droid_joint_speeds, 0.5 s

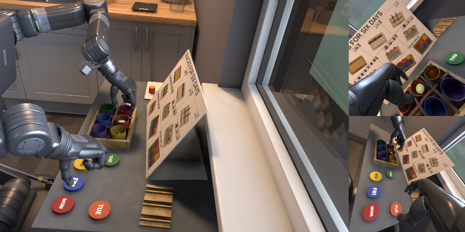R joints 128 84 -112 110 111 -62 -28, 442 -347 141, 0 0 -100, 64 77 1, 62, tips 15 8 124, 24 85 126, 6 85 126, -10 40 66, -21 39 59. L joints 109 28 -101 113 59 -68 76, 499 13 92, 0 0 -100, -95 33 0, 24, tips 15 -20 125, 15 -74 126, 6 -44 74, -10 -41 66, -22 -39 59. Torso joints 180. Base. Camera 597 -821 641, 8 82 -56, 100 -5 8

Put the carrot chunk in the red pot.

[0.01, 0.00, 0.01, 0.00, 0.00, -0.01, 0.00, 0.35, 0.000, 0.000, 0.000, 0.000, 0.000, 0.000, 0.000, 0.000, 0.000, 0.000, 0.000, 0.000, 0.000, 0.000, 0.000, 0.03, 0.57, -0.07, -0.04, 0.24, 0.39, -0.78, 0.74, 0.000, 0.000, 0.000, 0.000, 0.000, 0.000, 0.000, 0.000, 0.000, 0.000, 0.000, 0.000, 0.000, 0.000, 0.000, -0.002, 0.000, 0.000, 0.000]
